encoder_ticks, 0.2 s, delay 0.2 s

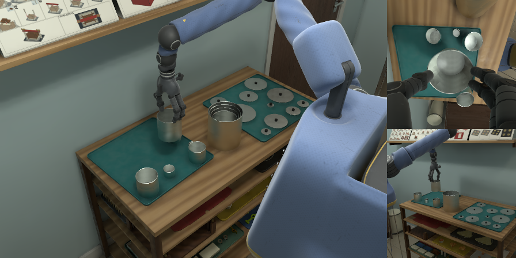R joints 120 31 -122 106 -67 20 -10, 756 -158 1106, 0 1 -100, -99 13 0, 75, tips 0 -49 176, 15 49 178, -15 48 178. Torso joints 765. Base. Camera -160 812 2081, 49 -61 -63, -78 -62 -1
3411,2400,659,3258,1284,2271,1932,75,0,-49,176,15,49,178,-15,48,178,765,0,0,2048

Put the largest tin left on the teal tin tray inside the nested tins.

3488,2496,619,3326,1258,2290,1737,61,0,-15,168,15,22,173,-15,22,173,766,0,0,2048
